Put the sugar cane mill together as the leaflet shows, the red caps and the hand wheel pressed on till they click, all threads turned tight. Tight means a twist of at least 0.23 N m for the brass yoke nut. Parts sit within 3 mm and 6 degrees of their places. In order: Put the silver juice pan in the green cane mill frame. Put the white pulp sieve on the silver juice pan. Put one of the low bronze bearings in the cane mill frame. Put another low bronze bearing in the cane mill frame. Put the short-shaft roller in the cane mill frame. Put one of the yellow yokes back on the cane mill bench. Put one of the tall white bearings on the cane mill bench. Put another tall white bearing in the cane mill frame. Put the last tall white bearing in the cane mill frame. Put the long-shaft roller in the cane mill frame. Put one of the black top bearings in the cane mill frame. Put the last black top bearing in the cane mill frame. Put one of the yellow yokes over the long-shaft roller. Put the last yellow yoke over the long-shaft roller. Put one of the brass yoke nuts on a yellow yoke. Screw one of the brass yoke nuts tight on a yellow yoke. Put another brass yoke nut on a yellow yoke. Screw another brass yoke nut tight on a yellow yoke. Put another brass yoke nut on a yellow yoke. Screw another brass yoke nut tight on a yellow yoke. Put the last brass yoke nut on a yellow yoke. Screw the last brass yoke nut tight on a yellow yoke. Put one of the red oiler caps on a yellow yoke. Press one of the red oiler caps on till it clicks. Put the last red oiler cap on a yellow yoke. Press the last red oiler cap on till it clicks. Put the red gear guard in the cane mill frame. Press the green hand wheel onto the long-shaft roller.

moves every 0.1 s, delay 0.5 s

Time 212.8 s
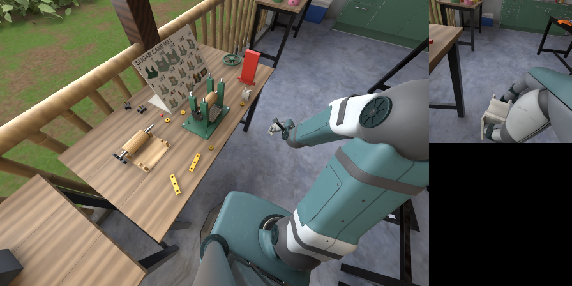C561 R578657360466585541579502561014t515526624i515566625m507545562e563537278 E526561

R500478500e500479500
R500480500e500479501
R500479500e500479500
R501479500e500479500
R501478499e500479500
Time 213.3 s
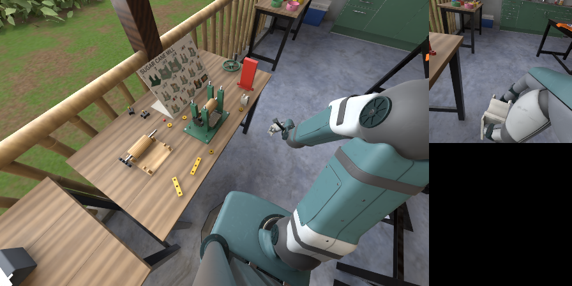C561 R578657360466585541579502561014t515526624i515566625m507545562e563537278 E526561

R500478499e500478500
R500477500e500478500
R500478500e500478500
R500478500e500479500
R500479500e500479500
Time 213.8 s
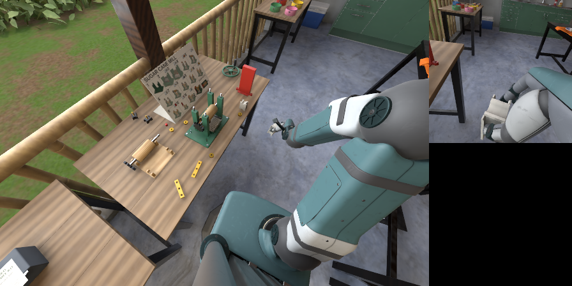C561 R578657360466585541579502561014t515526624i515566625m507545562e563537278 E526561

R500479500e500479500
R500480500e500480501
R500481500e501480502
R500484500e502482505
R500488500e501486504
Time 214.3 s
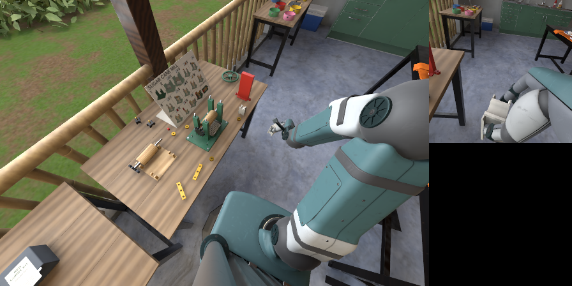C561 R578657360466585541579502561014t515526624i515566625m507545562e563536278 E526561

R500492500e501492502
hold
hold
hold
hold
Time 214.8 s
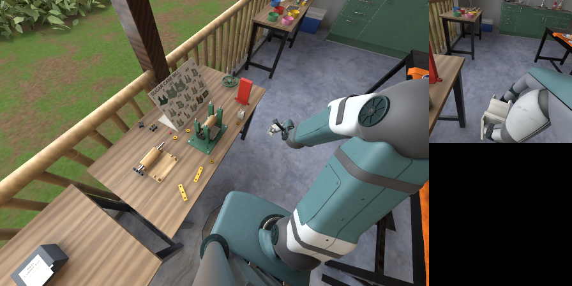C561 R578659360466585541579502561014t515526624i515566625m507545562e564537279 E526561

R489502499501497500500
R475507499501494500500
R462511498500491500500
R453514497500489500500
R449515494500488500500
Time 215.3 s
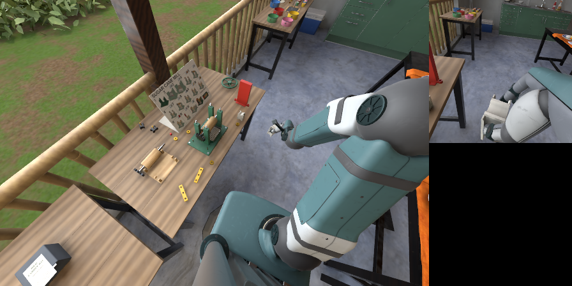C561 R578659360466585541579502561014t515526624i515566625m507545562e564538279 E526561

R447516491500488501500
R447516489500488501500
R448517487500487500500
R448517485500487500500
R448517485500487501500
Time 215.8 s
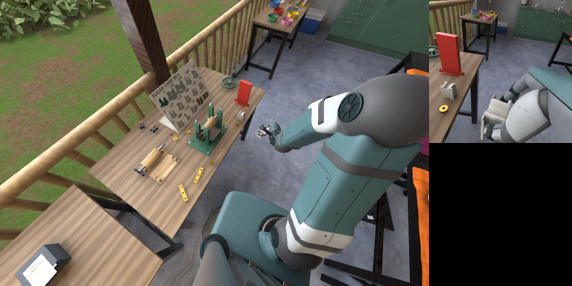C561 R561665358461585537570501572014t515526624i515566625m507545562e560539283 E526561

R447517486500487501500
R446517489500486500500
R446517492500486500500
R445517494500487501500
R445516495500487501500
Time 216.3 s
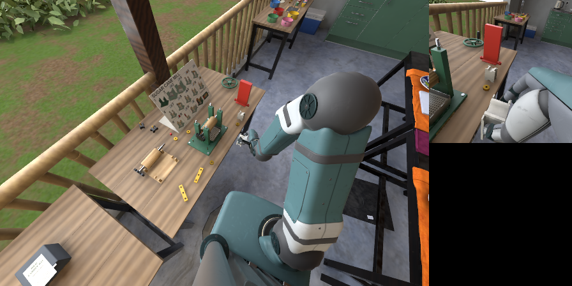C561 R534674351454585527551501586014t515526624i515566625m507545562e549544291 E526561

R445516494500487500500
R446516492500487500500
R446515489500488501500
R447515487500488501500
R449515485500488501500
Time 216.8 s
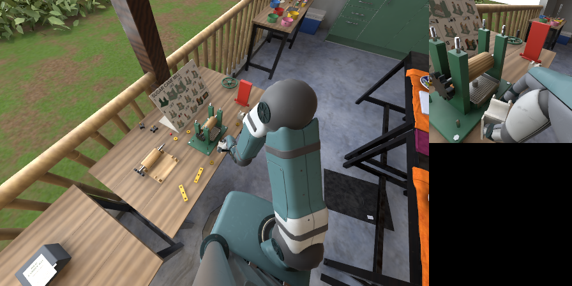C561 R509683347449585516531501595014t515526624i515566625m507545562e534552298 E526561

R454514484500489500500
R462514485500491500500
R475516490500494501500
R488516495
R496510498
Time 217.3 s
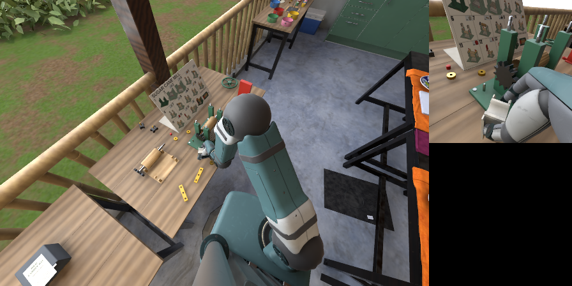C561 R478692341447585502506501600014t515526624i515566625m507545562e517561299 E526561

hold
hold
hold
R500500500
R500502500
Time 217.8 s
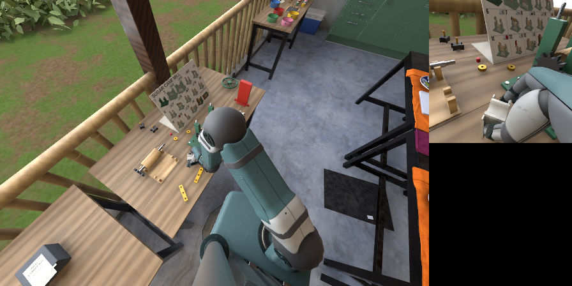C561 R464701336447584496495501600014t515526624i515566625m507545562e506570298 E526561

R500504500
R500505500
R501505500
R501504500
R500504500
hold
